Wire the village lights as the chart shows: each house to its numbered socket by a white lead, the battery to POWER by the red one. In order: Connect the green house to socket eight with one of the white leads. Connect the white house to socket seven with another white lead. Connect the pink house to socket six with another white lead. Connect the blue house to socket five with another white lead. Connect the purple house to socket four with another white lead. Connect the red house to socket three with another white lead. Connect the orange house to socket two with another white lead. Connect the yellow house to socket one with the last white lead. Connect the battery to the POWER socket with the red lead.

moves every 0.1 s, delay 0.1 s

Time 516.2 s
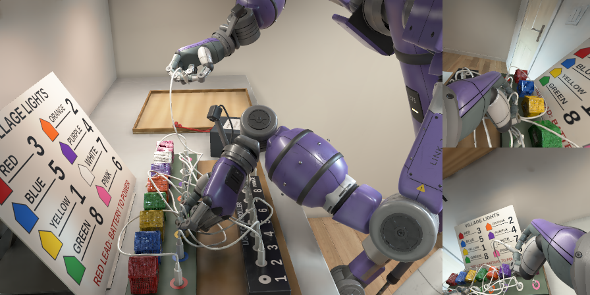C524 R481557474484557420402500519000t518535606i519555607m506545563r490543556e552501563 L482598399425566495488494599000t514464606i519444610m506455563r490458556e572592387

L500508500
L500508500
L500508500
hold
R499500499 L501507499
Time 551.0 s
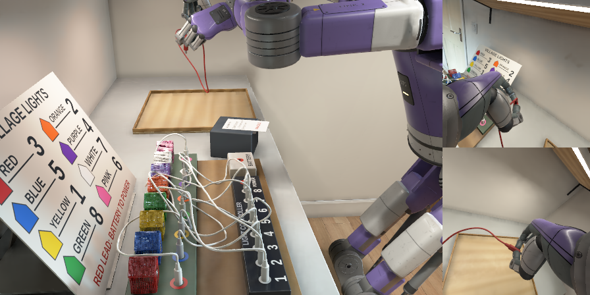C524 R483541580500600500415500552000t518536605i519555607m507545563r490543556e569511600 L480541505440567544558500581000t518465607i519445609m507456563r490457556e523525430

B489462500
B489463500
B489466500
B490468501
B491472501
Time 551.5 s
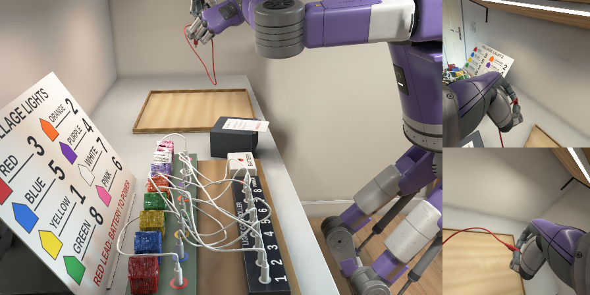C524 R488541600500600500415500552000t518536605i519555607m507545563r490543556e574511619 L484541524440567543558500581000t518465607i519445609m507456563r490457556e528525450

B492476500
B493479500
B495484500
B497489500
B498494500
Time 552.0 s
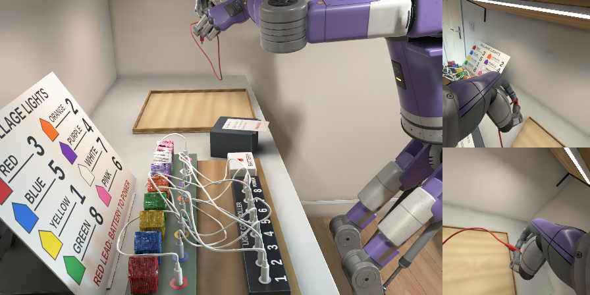C524 R491541611500600500414500552000t518536605i519555607m507545563r490543556e577511632 L487541535439567543558500581000t518465607i519445609m507456563r490457556e532525462

hold
hold
hold
hold
L500500500
hold
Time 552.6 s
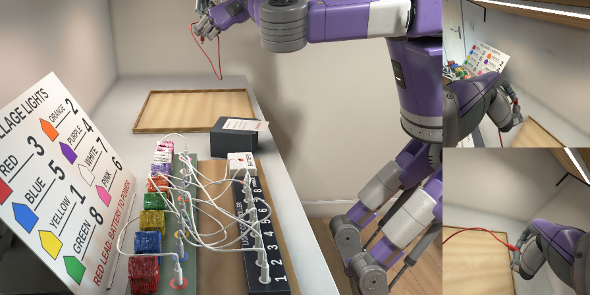C524 R491541611500600500414500552000t518536605i519555607m507545563r490543556e577511633 L487541536440567543558500581000t518465607i519445609m507456563r490457556e532525463

hold
R499497483496498502500 L504503480505498507500
R498494464492496504500 L508506459509495515500
R497493449490495506500 L511509442512493520500
R497493444488495506500 L512509438513492521500e520539443
R497496443487494506500 L513511438511489518500e528552453
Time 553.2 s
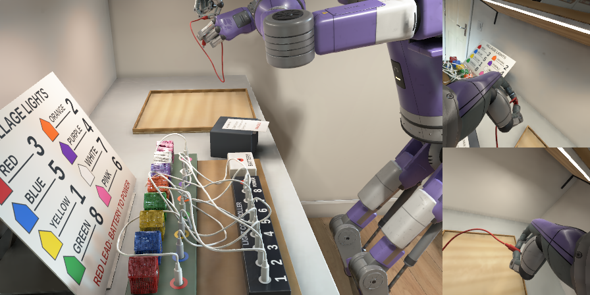C524 R490539596494599489412500547000t518536605i519555607m507545563r490543556e574510632 L490543518424546546552501585000t518465607i519445609m507456563r490457556e537536443

R497498444486494506500 L514513442507486513500e539570469
R497500452488495505500t501514493i504483486 L513512451503484506500e546581494
R497502461490496504500 L511511458501483501500e547576512
R497503466491496504500 L509511463500483499500e542559519
R497504463490496504500 L509512462499481498500e540548522
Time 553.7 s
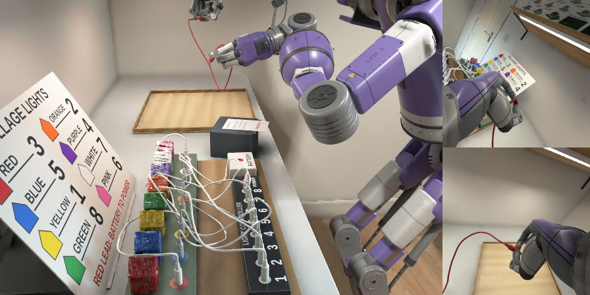C524 R488538571487595470408500540000t518536605i519555607m507545563r490543556e569510629 L496547494410532531533499594000t518465607i519445609m507456563r490457556e554566438

R497507453488495505500 L512518454499477495500e544545528
R496512445485494505500 L514525447500473491500e546542536
R496515442484494506500e480507488 L515531446501470486500e543534542
R496517443484495505500 L515535450501470483500e534523545
R496519444484495505500 L515539453502471481500e527515543
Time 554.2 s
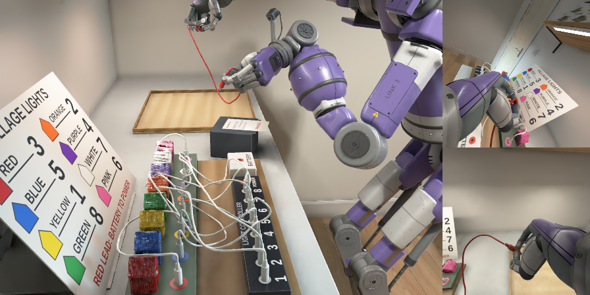C524 R486543546483584449405500531000t518536605i519555607m507545563r490543556e561513625 L502557468410543494493498600000t518465607i519445609m507456563r490457556e575587452

R495523443484495505500 L515543454503473480500e520510538
R495525444483495505500 L515545456504476479500e514505530
R496525448484495504500 L513547465504483481500
R496523454486496504500 L509549478503489487500e514504501
R497518466489497503500 L504542489e514505497
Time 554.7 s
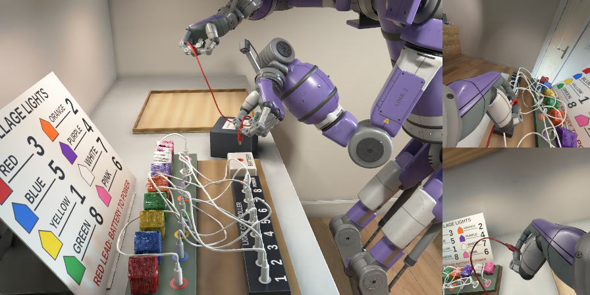C524 R484553516484565426402501522000t518536605i519555607m507545563r490543556e549523615 L511580445438570465452502588000t518465607i519445609m507456563r490457556e585592468

R498510483 L502523496501498498500e509503498
L501506500
hold
hold
R500500500
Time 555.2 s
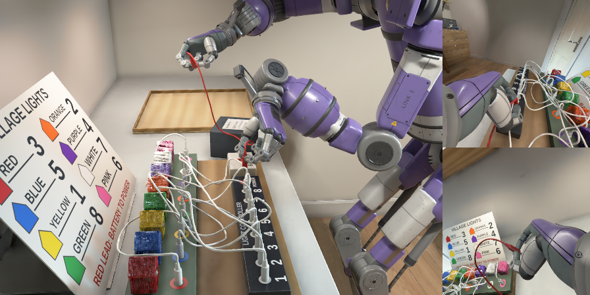C524 R483557507484557420402500519000t518536605i519555607m507545563r490543556e546530610 L512591442444574463448504586000t518465607i519445609m507456563r490457556e589593467

hold
hold
hold
hold
hold
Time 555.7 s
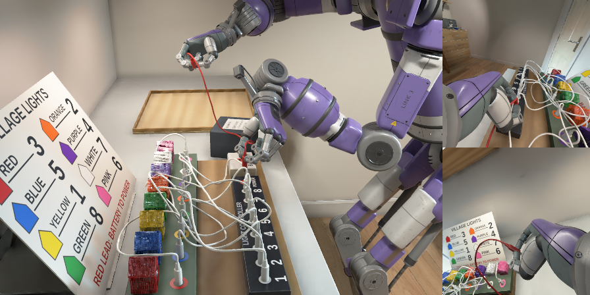C524 R483557507484557420402500519000t518536605i519555607m507545563r490543556e546530610 L512591442444574463449504586000t518465607i519445609m507456563r490457556e589593467

hold
hold
hold
L500505500
L500509500501500500500
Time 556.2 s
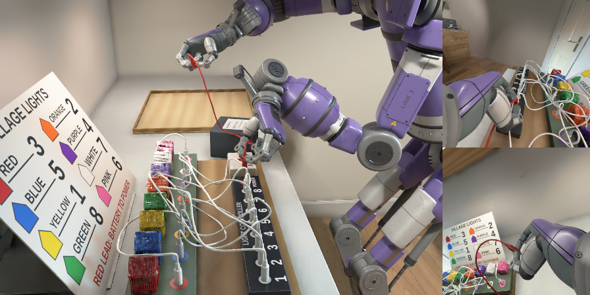C524 R483557507484557420402500519000t518536605i519555607m507545563r490543556e546530610 L512591442444574463449503586000t518465607i519445609m507456563r490457556e589593467

L500512500502500499500e503501498
Ri505483485 L500512500503500499500e502501495
L500510500e502501495
L500508500
L500506500
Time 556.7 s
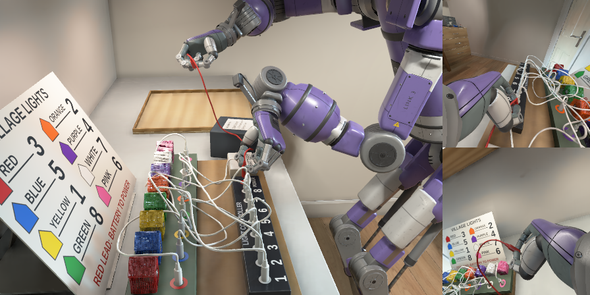C524 R483557507484557420402500519000t518536605i519555606m507545563r490543556e546530610 L512596443445576466449501586000t518465607i519445609m507456563r490457556e590594466

L500505500
hold
hold
L499502500
hold
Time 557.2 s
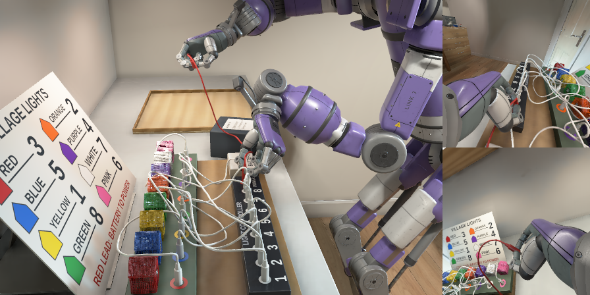C524 R483557507484557420402500519000t518536605i519555606m507545563r490543556e546530610 L512598442445576465449501586000t518465607i519444609m507456563r490457556e591594466

hold
hold
L500503500
L500505500
L500507500
L499507500
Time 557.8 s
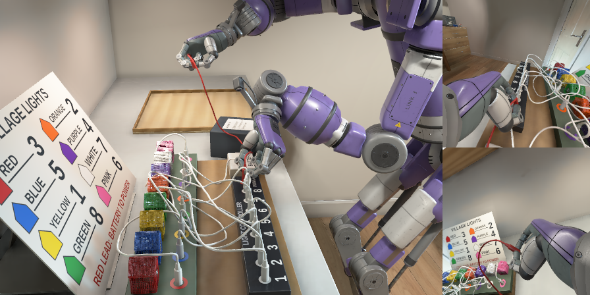C524 R483557507484557420402500519000t518536605i519555606m507545563r490543556e546530610 L512598442445576465449501586000t518465607i519444609m507456563r490457556e591594466

Rt501514494 L499507500
hold
L499506501
L499506501
hold
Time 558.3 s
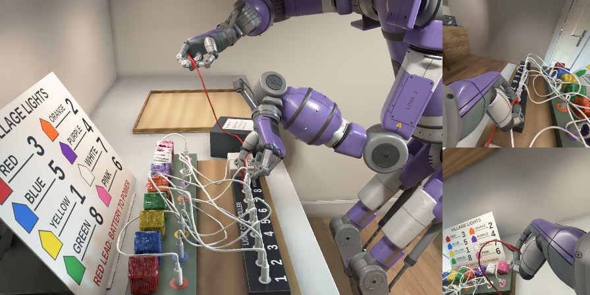C524 R483557507484557420402500519000t518536605i519555606m507545563r490543556e546530610 L512599442444575465448501586000t519465607i519445609m507456563r490457556e592594466

hold
L499507501
hold
hold
L499505501
hold
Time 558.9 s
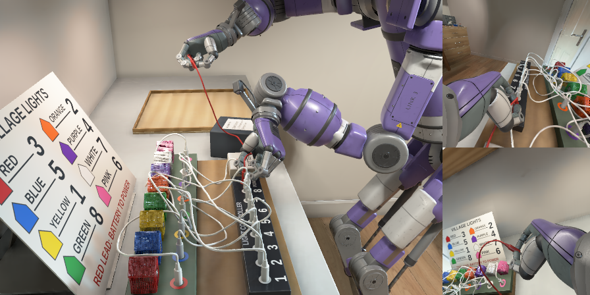C524 R483557507484557420402500519000t518536605i519555606m507545563r490543556e546530610 L512600442445576465448501586000t519465607i519445609m507456563r490457556e592594466

hold
hold
L500502501500500500500t501479487i504519486r500500501
L500500500t500489494i502508493m500500504r500501504
Lt498502500i499494498m500500506r500503507
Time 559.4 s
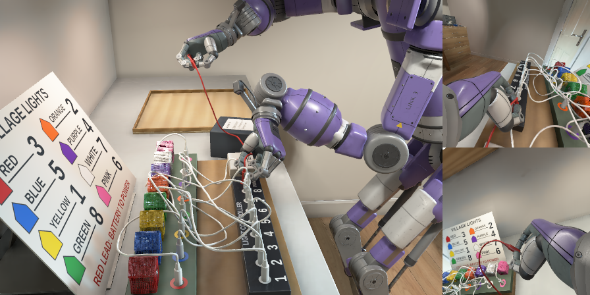C524 R483557507484557420402500519000t518536605i519555606m507545563r490543556e546530610 L512600442444576465449501586000t519465607i519445609m507456564r490458556e592594466

R500499500 L501498501t498507500i498489499m500500506r500503507
R502500498i504482484 L507489504t498509501i498488500m499500506r500501506
R505501495499500500500 L514477509i498492501m499500505r500500504
R507502493 L517460513500502502500t500503499i500498500m500501504e501499515
R507502493499500501500 L516449516501505504500t500500499e499497525
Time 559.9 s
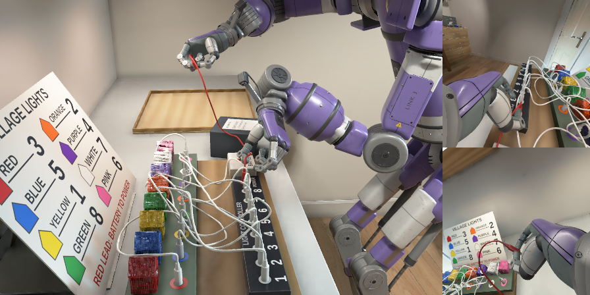C524 R484558506484557419402500519000t518536605i519555606m507545563r490543556e545531610 L516593445444575466449501586014t517474607i517433608m506456573r490460565e593594467

R508502493 L504456518504512511500t500499499i500501500m500500501e501499509
R510503491498500500500 L490471521507519518500e504503483
R511503489498500500500 L476484523509524520500e508504475
R511503488 L466489525510527520500e508503480
R511502490498500500500 L460488525510529517500e503501480
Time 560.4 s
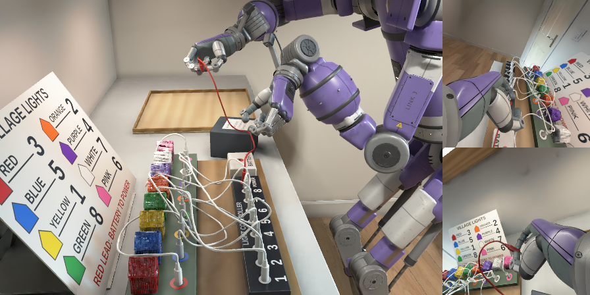C524 R489559501484555418402500519000t518536605i519555606m507545563r490543556e545534608 L511576456421561493478482596013t517473606i517433608m506456574r490460566e594595467

R511503490498500500500 L459485523510531514500e491497464
R512503489 L462474519511532509500e474489450
R511503488499500501500 L470464516512532503500e462483457
R510503489498500500500 L485451517512531496500e450475471
R510502491498500500500 L500447520511528490500e443468479
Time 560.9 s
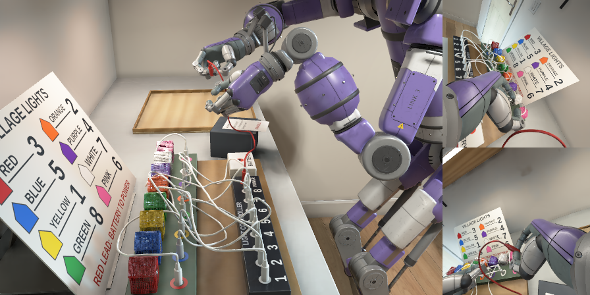C524 R495560495484552416402500519000t518536605i519555606m507545563r490543556e543539604 L493560470426544551536461585013t517473606i517433608m506456574r490460566e580588448

R507501494 L514458517508520489500e453472489
R505502496 L521474514505512490500e469476482
R504502496 L523484513504508491500e481469454
R504500496499500500500 L523487512503506491500e485459440
R504501495 L513498517502504492500e488463455
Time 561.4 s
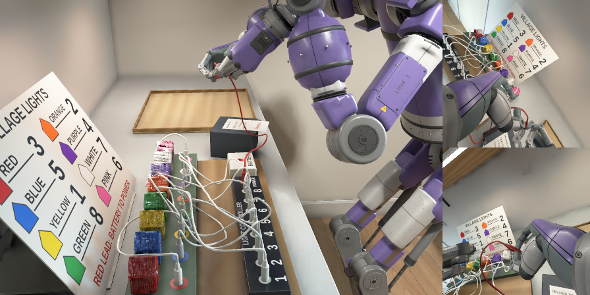C524 R498561493483551416402500520000t518536605i519555606m507545563r490543556e543540602 L502547478447548569546448572013t517473606i517433608m506456574r490460566e566577437

R505502496 L497510528502503495500e489475479
R504501497 L490513526501502497500e492486492
L494508513e496493497
L498501502
hold
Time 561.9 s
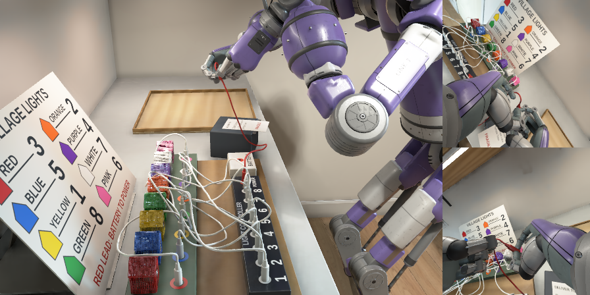C524 R500561491483551415402500520000t518536605i519555606m507545563r490543556e542542601 L502550487452550572545444569013t517473606i517433608m506456574r490460566e561565425

hold
hold
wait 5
Rt500513495
hold
hold
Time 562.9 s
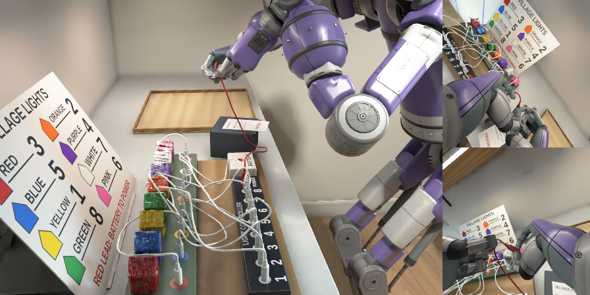C524 R500561491483551415402500520000t518536605i519555606m507545563r490543556e542542601 L502550487452550572545443569013t517473606i517433608m506456574r490460566e561565425

hold
hold
hold
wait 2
L496511507499499502500
L492521513498498504500
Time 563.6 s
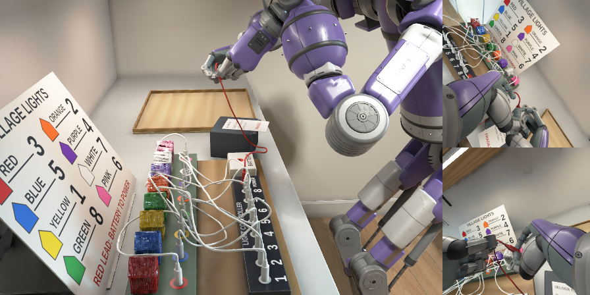C524 R500561491483551415402500520000t518536605i520555606m507545563r490543556e542542601 L502550488452550572545444569013t517473606i517433608m506456574r490460566e561565425

L492521513
L494513508
R500500500 L497506503500500501500
L499502501
hold
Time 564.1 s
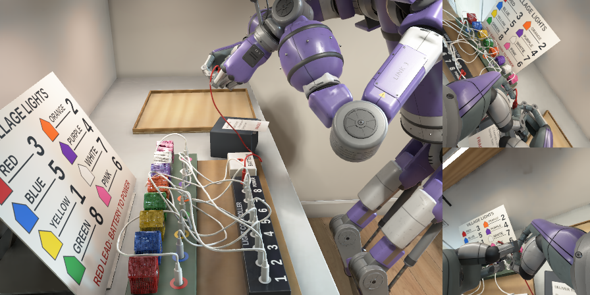C524 R500561491483551415402500520000t518536605i520555606m507545563r490543556e542542601 L499557492449550570546447571013t517473606i517433608m506456574r490460566e563569428

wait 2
Lt500497500i500503500
Lt500496500i501505500
Lt500496500
Lt500497500i501505500
Li500505500
Lt500498500i500505500
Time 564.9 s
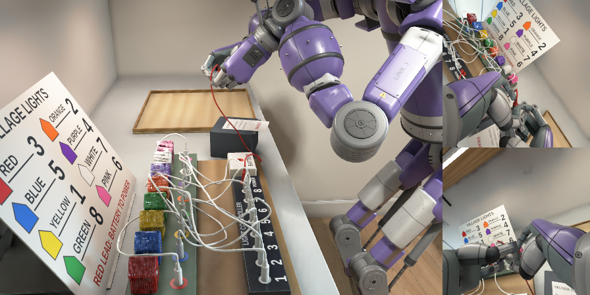C524 R500561491483551415402500520000t518536605i520555606m507545563r490543556e542542601 L499557492449550570546447571006t517468606i518439608m506456574r490460566e563569427

Lt500498500i500505500
Rt501514494i504483483 Lt500497500i501505500
Lt500497500i501505500
Lt501496498i501505497
Lt501488493i502513492m500500497r500499498
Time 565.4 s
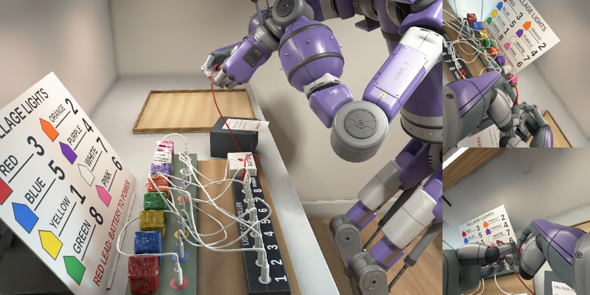C524 R500561491483551415402500520000t518536605i519555606m507545563r490543556e542542601 L499557492449550570546447571001t517466607i519444609m506456574r490460566e563569427

Lt503480488i504519486r500500497
Lt503478487i504520485m500500497
Li503520485m500500497r500500497
Lt503478486m500500497r500500497
Lm500500497
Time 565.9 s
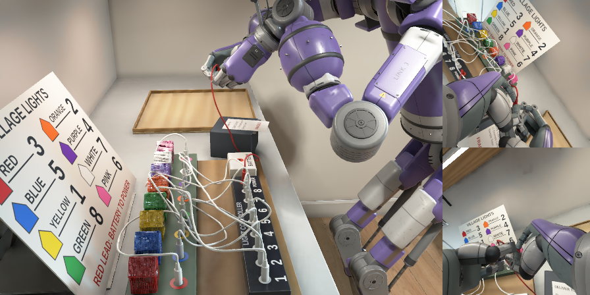C524 R500561491483551415402500520000t518536605i519555606m507545563r490543556e542542601 L499557492449549570546447571000t517465607i519445609m506456570r490460562e563569427

Lm500500497r500500497
Rt501510496i503487489
Rt500503499i501496497 Li505521484m500500497r500499497
Rt500499500i500501500
Rt500499500 Lm500500497r500499498
Rt500498501i500502500
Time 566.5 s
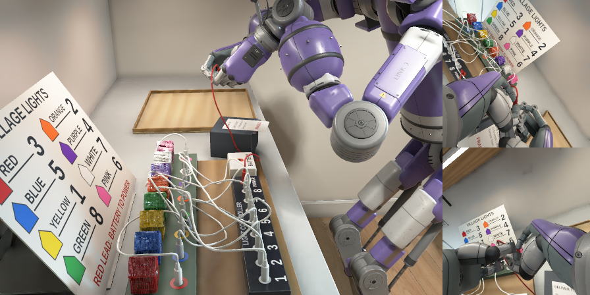C524 R500561491483551415402500520001t518534605i519556606m507545563r490543556e542542601 L499557492449550570546447571000t517465607i519444609m506456565r490459557e563569427

Rt500497501i500502500
Rt500493500i499508500m500499502r500499502 Lm500499499r500499499
Rt499487501i498513501m500499506r500499505
Rt497482500i497517501m500498507r500499505
Rt496484506i497517505m500499507r500499505
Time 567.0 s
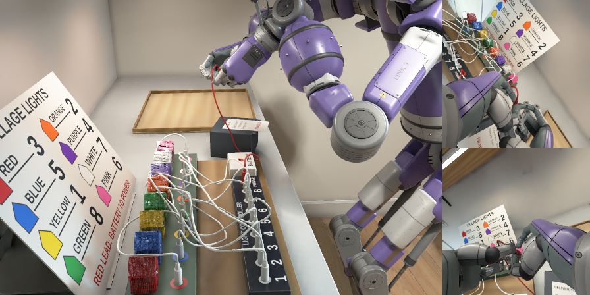C524 R500561491483551415402500520011t518527606i518564607m507544565r490542558e542542601 L499557492449550570546447571000t517465607i518444609m506455563r490458556e563569427

Rt498491504m500500506r500499505
Rr500498504
Ri500502501r500499503
hold
hold
hold
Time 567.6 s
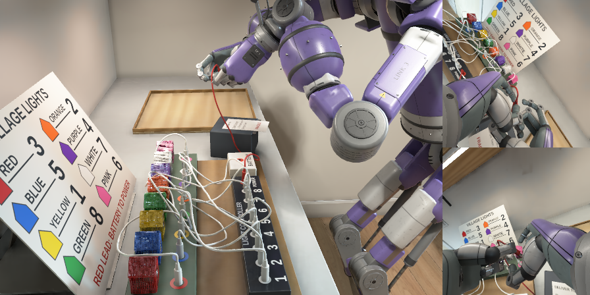C524 R500561491483551415402500520034t515512611i515581612m507543574r490540566e542542601 L499557492449550570546447571000t517465607i518444609m506455563r490458556e563569427

R500499501 L499499497
R502496508 L495499484498500500500
R503492515 L491501474495502502500
R504490522500501500500 L486512479486505505500
R504489527501502500500e513486522 L482524489478507507500e504492487
R503490531504506499500e511484520 L484532496474508509500e504495490
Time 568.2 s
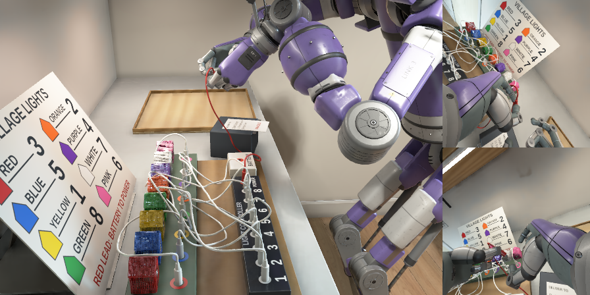C524 R501558498482551416402500521035t515512611i515581612m507543574r490540566e547538609 L495561484450557565552459575000t517465607i518444609m506455563r490458556e566566421

R502493531507510497500e508485514 L491536495474508509500e509499490
R502496530508513496500e505487509 L503543489476508509500e519503486
R501497529509514496500e502488506 L515544485480507508500e529504481
R501498529510514496500e501489504 L529539480487504505500e537502475
R500498528509513497500e500490502 L537529478494502502500
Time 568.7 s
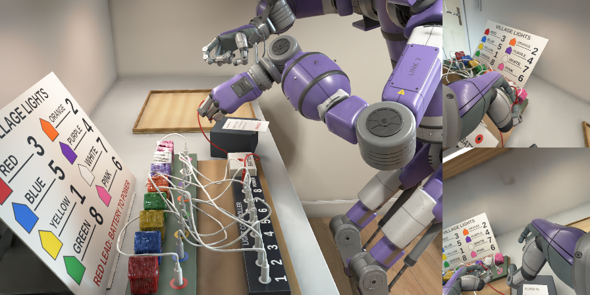C524 R501555513471560426407502537035t515512611i515581612m507543574r490540566e549533613 L494579479448572547564497576000t517465607i518444609m506455563r490458556e573567415

R500499524508511497500 L539524481
R500500518506509498500 L533519488
R500500510504505499500 L519511495
R499500504502502499500
hold
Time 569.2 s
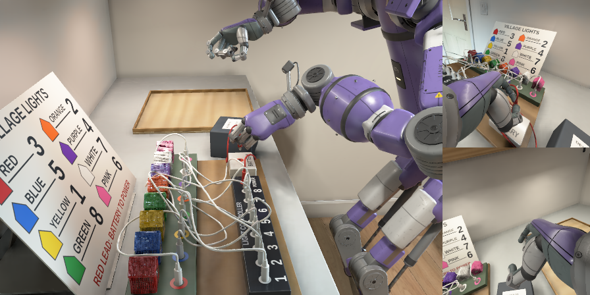C524 R501555524462570439415500553035t515512611i515581612m507543574r490540566e549529614 L510591471447573544566502575000t517465607i518444609m506455563r490458556e590565405

L500500500
hold
hold
hold
L499505500501500501500
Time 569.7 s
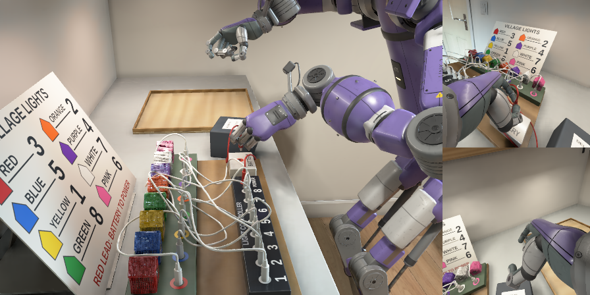C524 R501555524462570440415500553035t515512611i515581612m507543574r490540566e549529614 L510591471448573544566502575000t517465607i518444609m506455563r490458556e590565405

L499509500501500503500
L500512500502500504500
L500512500502500504500
L500510499
L500508499
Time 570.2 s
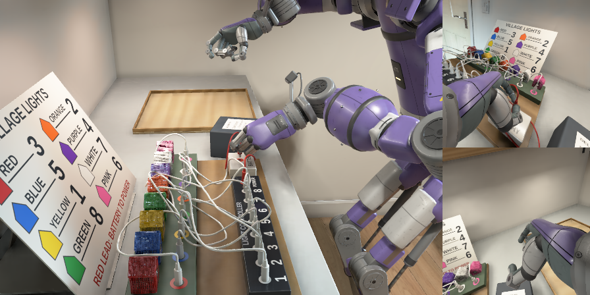C524 R501555524462570440415500553035t515512611i515581612m507543574r490540566e549529614 L510596471444569546566503575000t517465607i518444609m506455563r490458556e593567405

L500506500
L500505500
L500504500
L500503500500500500500
hold
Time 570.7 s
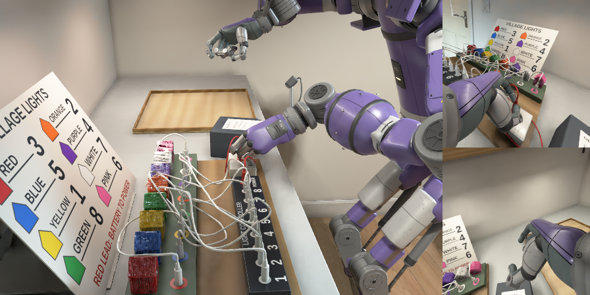C524 R501555524462570440415500553035t515512611i515581612m507543574r490540566e549529614 L510597471444569546566504575000t518465607i518444609m506455563r490458556e594567405

hold
L500503500
L501505500
L501506500
L501508500
L501508500e499499500
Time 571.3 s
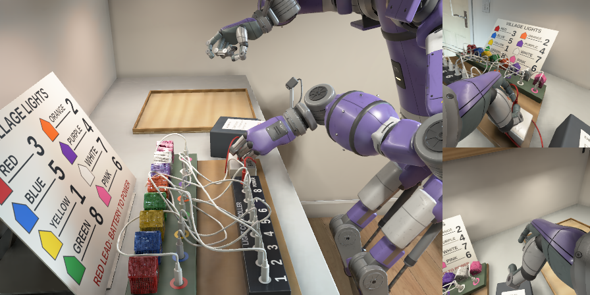C524 R501555524462570440415500553035t515512611i515581612m507543574r490540566e549529614 L509598471443568546566504575000t518465606i519444609m506455563r490458556e594568405

L501508500
L502508500
hold
hold
L502507500
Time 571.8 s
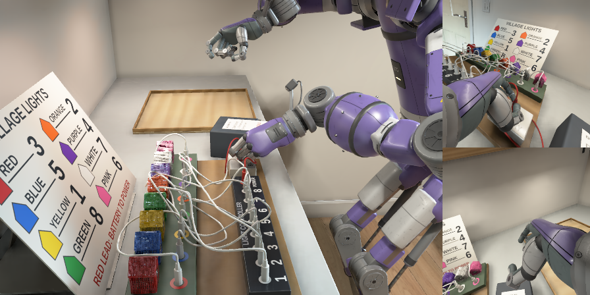C524 R501555524462570440415500553035t515512611i515581612m507543574r490540566e549529614 L509599471443568546566504575000t520464605i519445608m506455563r490458556e594567405

hold
hold
hold
L503507500
L503508500
hold
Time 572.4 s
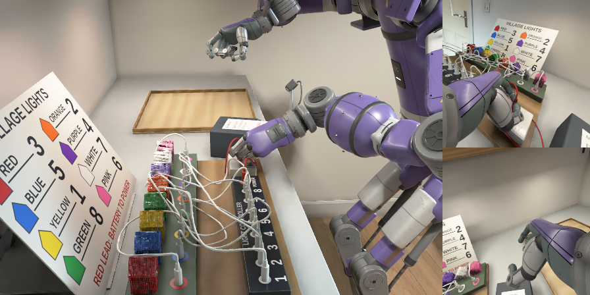C524 R501555524462570440415500553035t515512611i515581612m507543574r490540566e549529614 L509599471443568546566504575000t520464605i519444608m506455563r490458556e594567405

hold
L502505500
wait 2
Rt501506496i501495496 L501503500t500482489i504519487m500500501r500499501
Rt502512496i502489496 L500501500500500500500t499491496i502508494m500502503r500501504
Ri501489496 L500500500t498503501i499494498m500501507r500503507
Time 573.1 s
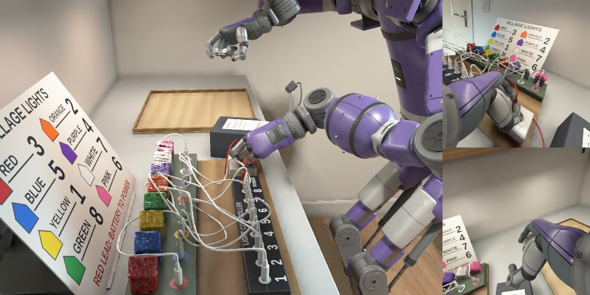C524 R501555524462570440415500553033t515513610i516580611m507543574r490540566e549529614 L509600471443568546566504575000t520464605i519445608m506455563r490458556e594567405

Rt501508499i501494499 L501499499t498507500i499489499r500503507
Rt500501499i500495499 L507492493t498509501i498488500m500500506r500501506
L512482487501503500500t499509501m500500505
Ri500497500 L514471482504514501500t499504501i499498501m500500504r500499502
Rt500503500 L510463481507524502500t500501500i500501500
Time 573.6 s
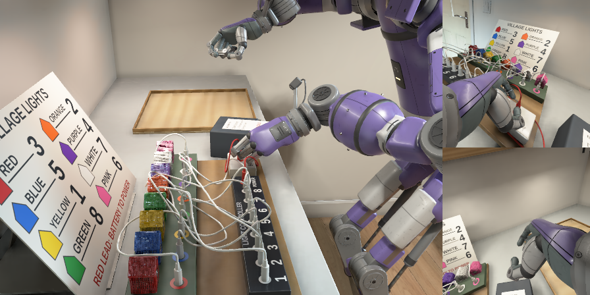C524 R501555524462570440415500553017t517524606i517568607m507543574r490540566e549529614 L512596468444568547567504575013t518472606i517433607m506457572r490460565e596564402

L502453487508526503500t500499500r500500501
Rt500501500 L492447499509521503500m500500501
Rt500503499i500496499m500500499r500500499 L482443512508513503500
R500501500t500501500i500500501m500500501r500500501 L477445520507505503500e479498502
Rt500502499i500498499m499500500r500499500 L477450523506501503500e472509507
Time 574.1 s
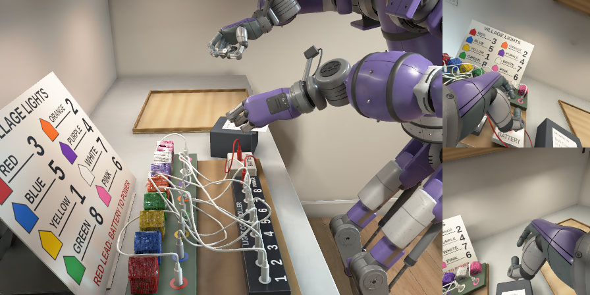C524 R501555524462570440415500553012t517526606i518565607m507543573r490540565e549529614 L510569468462557573588500547013t517473607i517433608m506457574r490460566e598537389

Rt501500500i500502500m500500501r500500501 L480459519505500503500
L488474511
hold
Rt500500501 L499499500
hold
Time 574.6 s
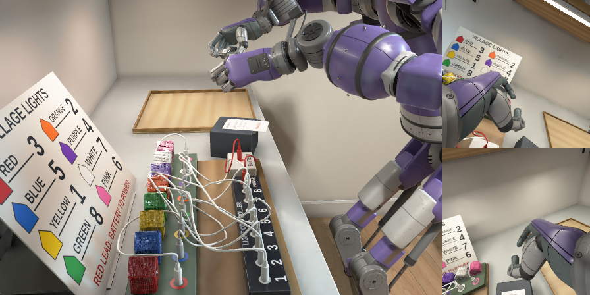C524 R501555524462570440415500553012t518527606i518566607m507543574r490540566e549529614 L504555474460552576588500547013t517473607i517433608m506457574r490460566e591539391

hold
hold
hold
hold
hold
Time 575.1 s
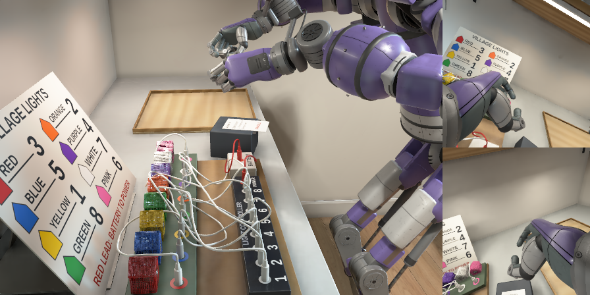C524 R501555524462570440415500553012t518527607i518566607m507543574r490540566e549529614 L503555474460552576588500547013t517473607i517433608m506457574r490460566e591539391

hold
hold
hold
hold
hold
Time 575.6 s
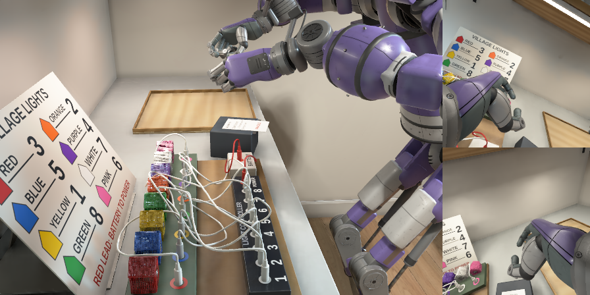C524 R501555524462570440415500553012t518527607i518566607m507543574r490540566e549529614 L503555474460552576588500547013t517473607i517433608m506457574r490460566e591539391

done
